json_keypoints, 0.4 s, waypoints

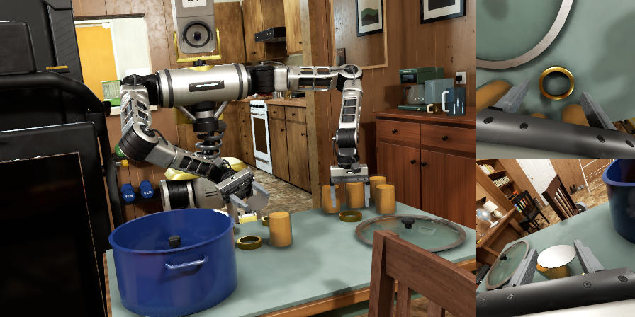R 398 36 146, 92 28 -29, 19 -93 -30, 64. L 340 370 63, 0 0 -100, -49 -87 0, 90. Base. Camera 1526 -345 492, -94 28 -18, 30 95 -9
{"right": {"points": [288.4, 2.3, 180.4, 390.2, 75.1, 158.3, 406.3, -3.1, 133.2]}, "left": {"points": [340.3, 370.2, 183.5, 313.2, 322.4, 63.4, 367.6, 418.2, 63.5]}, "base": [0.0, 0.0, 0.000]}

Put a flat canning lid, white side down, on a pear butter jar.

{"right": {"points": [305.9, 51.7, 142.2, 407.2, 127.4, 142.2, 432.3, 51.6, 141.7]}, "left": {"points": [340.4, 369.6, 183.9, 313.0, 322.0, 63.8, 367.8, 417.6, 64.0]}, "base": [-0.3, 0.0, 0.000]}
